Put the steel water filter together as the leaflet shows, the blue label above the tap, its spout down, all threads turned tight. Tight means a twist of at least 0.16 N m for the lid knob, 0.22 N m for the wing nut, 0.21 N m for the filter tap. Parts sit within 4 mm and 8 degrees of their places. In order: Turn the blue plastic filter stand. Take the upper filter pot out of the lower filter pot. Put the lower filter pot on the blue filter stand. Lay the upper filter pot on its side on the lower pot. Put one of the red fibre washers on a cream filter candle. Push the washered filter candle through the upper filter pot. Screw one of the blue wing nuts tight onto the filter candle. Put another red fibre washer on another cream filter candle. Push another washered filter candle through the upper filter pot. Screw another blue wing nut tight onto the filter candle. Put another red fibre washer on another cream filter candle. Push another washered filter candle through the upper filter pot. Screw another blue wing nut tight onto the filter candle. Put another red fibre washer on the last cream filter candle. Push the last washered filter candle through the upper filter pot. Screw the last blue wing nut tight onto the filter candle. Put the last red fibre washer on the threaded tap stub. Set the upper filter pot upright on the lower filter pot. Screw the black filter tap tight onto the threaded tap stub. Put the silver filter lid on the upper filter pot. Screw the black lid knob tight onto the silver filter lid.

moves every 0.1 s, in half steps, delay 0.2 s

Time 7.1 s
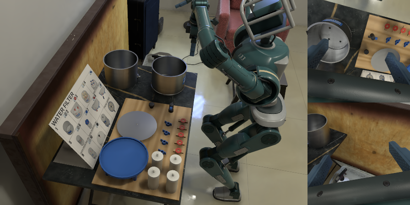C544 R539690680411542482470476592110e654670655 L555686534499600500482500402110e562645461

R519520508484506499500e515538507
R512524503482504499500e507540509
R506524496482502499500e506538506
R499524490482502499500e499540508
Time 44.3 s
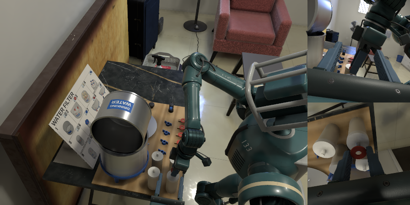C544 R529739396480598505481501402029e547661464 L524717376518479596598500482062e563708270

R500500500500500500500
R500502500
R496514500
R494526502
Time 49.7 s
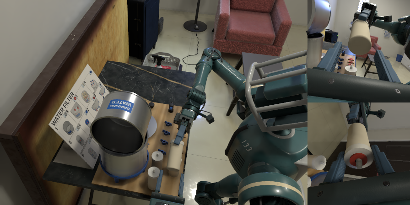C544 R528707401462534414493406466049e575689518 L524715380519479596598500481062e561709271

L509486539
L506492523
hold
L500500500
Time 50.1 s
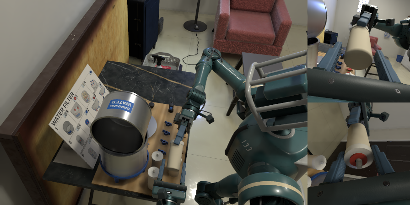C544 R528707401462534414493406466049e575689518 L526712388519479596598501481062e557712274

L500500500500500500460
L500500500500500500460
L500500500500500500460
L500500500500500500460
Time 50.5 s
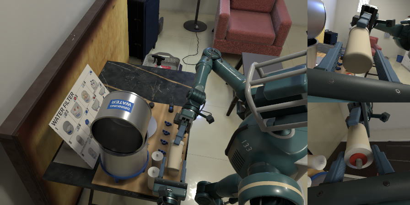C544 R528707401462534414493406466049e575689518 L527712389519479596598501481057e557712274

L500500500500500500490
L500500500500500500490
L500500500500500500490
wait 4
R500500500500500500513
hold
hold
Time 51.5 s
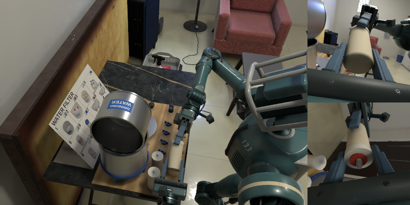C544 R528707401462534414493406466049e575689518 L527712389519479596598501481046e557712274

hold
hold
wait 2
R506492525 L496508478
R510486551502500500497 L487516457
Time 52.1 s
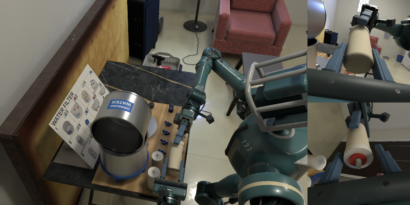C544 R528707401462534414493406466062e575689518 L527712389519479596598501481046e557712274

R508502571510500497500 L476514448
R503526583523498492500 L463510455498500500500
R501550588531496488500 L446500472
R503564591539496487495e543504515 L433490487498500502500e471502516
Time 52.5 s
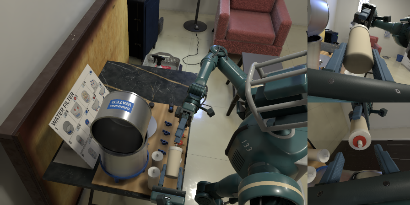C544 R530706410462537416492408463059e585688523 L524714382519479596598501481046e560710272

R499570592541496485500e533494511 L428484498496500502500
R499570594543498485497e524496506 L426482500
R498572596543498485500e516500503 L426482500496498500500
R498570596541496485497 L426482500496498502500
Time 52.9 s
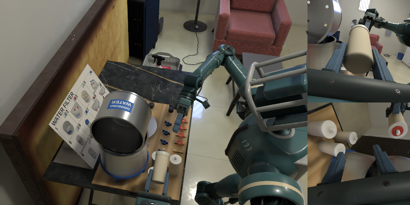C544 R530718429468561427486421440054e595689527 L511713378519482596598501481046e555710275

R498568596541496483500 L426482502496498502500
R498568596543496483496 L432484503
R498568598543496483500 L456488501498500500500
R500566598541496485497
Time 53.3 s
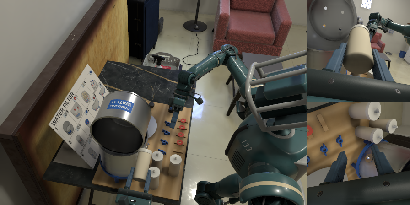C544 R529733449478582448481444419048e598690528 L495710377519486597598501481046e546712281

R500566598541496485500e488500497
R500564596541496483497e480498494
R498564598542496481500e476500494
R499560592539496483500e478500494
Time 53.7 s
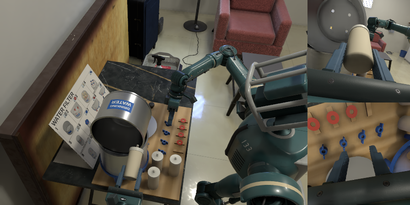C544 R529747470489596474479473406041e596691528 L490708377519487597598500481046e543712284

R499536558525496490500e482502495
hold
R500500502
hold
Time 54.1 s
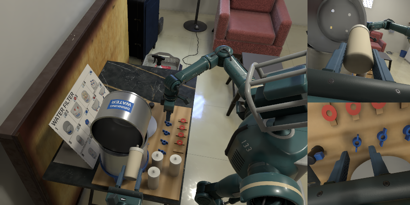C544 R529759487501600499481499402038e592691527 L490708377519487597598500481046e543712284

R500506500 L494500502
R502528498502502502500 L467506507498500502500
R504550498 L437514515494500502500
R504554498 L418518520492500501500
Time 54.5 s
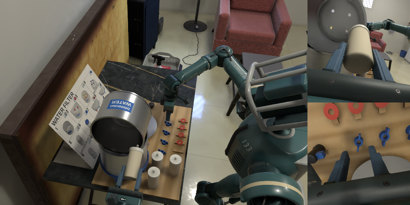C544 R529759488500600500481500402038e592691527 L489708377519487597598500481046e543712284

R500542500 L418518522490500501500
R500534500 L420518522490500503500
R500528500500500500462 L426516526490500503500
R500516498 L445508542486500503500
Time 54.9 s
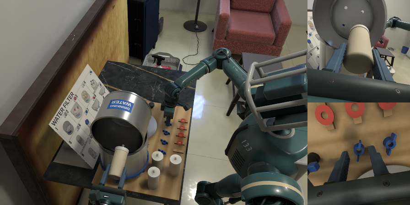C544 R530769487500600501481500402038e591694526 L474712381520493598598500480046e532713296

L469498558484500505500e469472556
R502500500 L493490564484498505500e480470530
L507490563484498503500
L513490561488500503500
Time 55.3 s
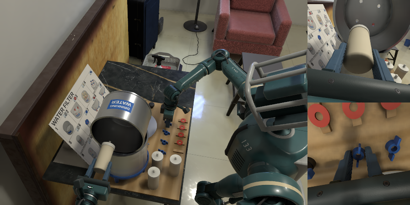C544 R530773487500600501481501402021e590696526 L463714389521503598598500479046e522709312

L515490561492500503500
L513496561
L513496559498500500500
L512498557
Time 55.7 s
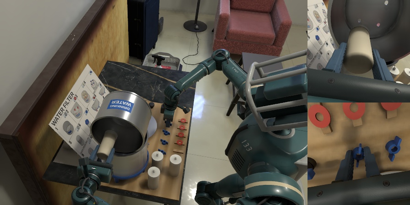C544 R530773487500600501481500402020e590696526 L464712402520513597598501480046e520705315

L514498557
L514500557
L512500553
L507500535
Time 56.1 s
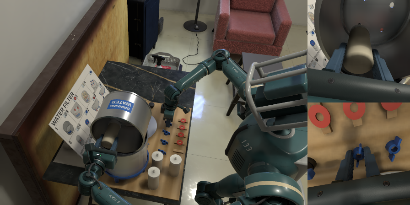C544 R530773487500600501481500402020e590696526 L467712415520514597598501480046e519705321

hold
hold
L500498498
hold
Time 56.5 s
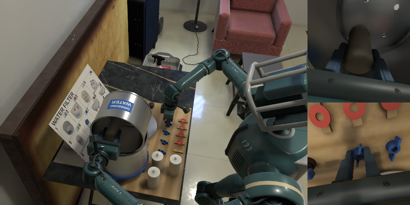C544 R530773487500600501481500402020e590696526 L468712422520514597598501480046e518706325

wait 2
L500496500
hold
L500498500
hold
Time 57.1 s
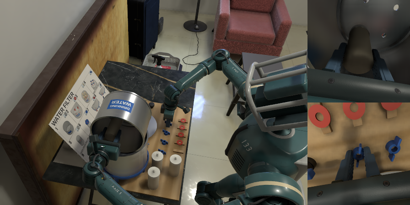C544 R530773487500600501481500402020e590696526 L468711422520514597598501480046e518706325

hold
R494458496492506499500
R485418487482516497500
R470412474462532493500e502480500
R457432460443546487500e494490498
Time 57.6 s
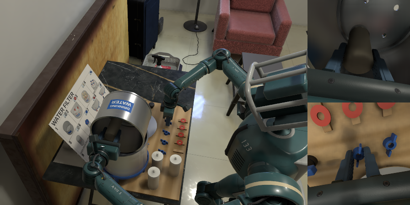C544 R529767487500600497477497403020e591695526 L468712422520514597598501480046e518705325

R447440456433552483500
R445440456432550477500
R445438456432548469500
R445436456433544463500
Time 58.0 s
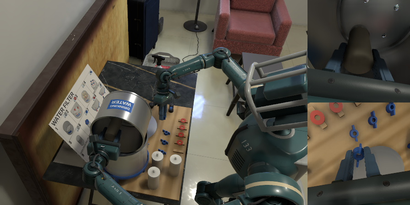C544 R520752479503590457446466424020e590693526 L468712422520514597598501480046e518706325

R445434458433538457500
R447434460432534452500
R447432462432528448500
R447432464434522447500
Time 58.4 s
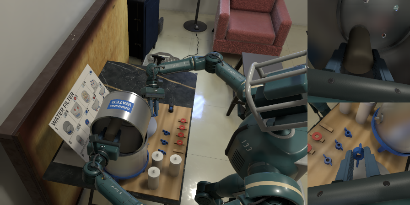C544 R508738470506558419416460465020e581697522 L468711422520514597598501480046e518706325

R443438463436522449500e453534464
R441448465436524451500e464536467 Le498494498
R438460469441528455500
R434468473445532460500
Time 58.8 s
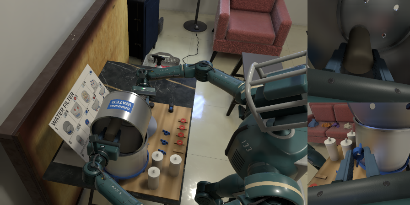C544 R496725462503512401401487495020e569704514 L468712422520514597598501480046e518706325

R434476475449536462500
R438480477455536464500
R461490487472524478500
R486496495
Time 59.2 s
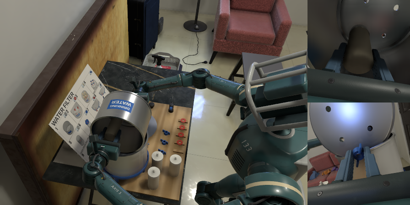C544 R482719456478475406404520517020e567713510 L468712422520514597598501480046e518705324

hold
hold
R496494502512496497500 L500498502
R492490505522490496500 L500498504
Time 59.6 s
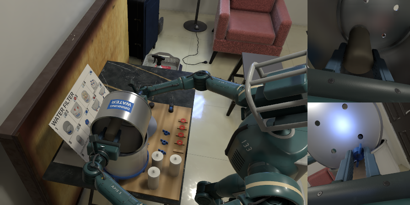C544 R479718455469470410407528522020e568716510 L468711422520514597598501480046e518705324

R489486507529488494500 L501498508
R489486507529488494500 L501498512
R489484507529488494500 L503498514
R490488505527488494500 L503498514
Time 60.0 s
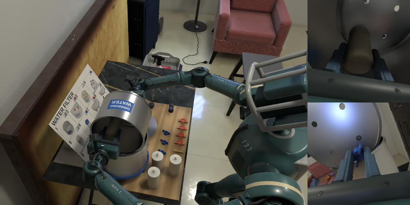C544 R477715456475485404406527520020e565711510 L468711424520514597598501480046e518705325

R494492504516492495500 L505500514
R498496502506498498500 L503500512
L501500508
hold
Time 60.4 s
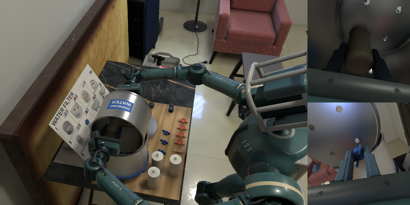C544 R475713457482501402406528518020e560703506 L469711427520514597598501480046e517705327

hold
hold
R495494482
R493488465
R491488461502500500500
